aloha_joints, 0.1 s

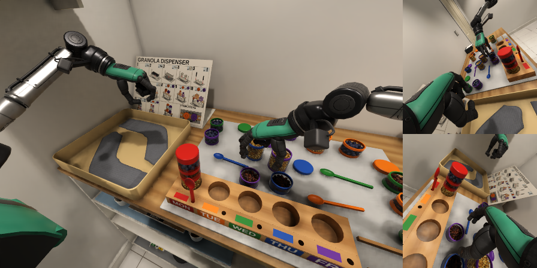R joints 112 37 -104 105 108 -46 -13, 465 21 114, -1 0 -100, 26 97 0, 68, tips 15 5 124, 24 88 125, 6 88 125, -10 40 66, -21 39 60. L joints 68 74 -38 78 124 -89 -61, 494 392 209, 8 -23 -97, -35 90 -24, 10, tips 18 -29 106, 18 -65 108, 6 -43 74, -10 -40 66, -21 -39 60. Torso joints 235. Base. Head 23 31. Camera 144 39 438, 71 33 -62, 39 -92 -5
[1.186, 1.288, -0.658, 1.369, 2.161, -1.555, -1.072, 0.10, 0.018, -0.029, 0.106, 0.018, -0.065, 0.108, 0.006, -0.043, 0.074, -0.010, -0.040, 0.066, -0.021, -0.039, 0.060, 1.955, 0.644, -1.808, 1.830, 1.885, -0.801, -0.221, 0.71, 0.015, 0.005, 0.124, 0.024, 0.088, 0.125, 0.006, 0.088, 0.125, -0.010, 0.040, 0.066, -0.021, 0.039, 0.060, 0.235, 0.000, 0.000, 0.000, 0.399, 0.544]

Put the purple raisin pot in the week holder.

[1.185, 1.293, -0.657, 1.386, 2.161, -1.548, -1.062, 0.10, 0.018, -0.029, 0.106, 0.018, -0.065, 0.108, 0.006, -0.043, 0.074, -0.010, -0.040, 0.066, -0.021, -0.039, 0.060, 1.955, 0.657, -1.808, 1.840, 1.885, -0.799, -0.224, 0.71, 0.015, 0.005, 0.124, 0.024, 0.088, 0.125, 0.006, 0.088, 0.125, -0.010, 0.040, 0.066, -0.022, 0.039, 0.060, 0.235, 0.006, 0.016, 0.001, 0.399, 0.543]
